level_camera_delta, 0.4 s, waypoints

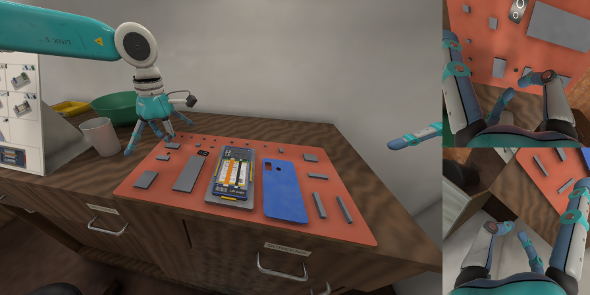R 362 146 164, 0 100 1, 20 -1 98, 12, tips 0 -13 123, 96 0 108, 0 12 123, -96 0 109. L -158 228 339, 0 100 0, 74 0 -67, 12, tips 0 12 111, 96 0 108, 0 -13 111, -93 0 111. Base. Camera 292, 0 60 80, 100 0 0

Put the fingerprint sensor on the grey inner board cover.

R500500500500500500501t500500500i500500500m500500500r500500501 L500508500500500500501t500500499i499500501m500500500r497500497 B500500500
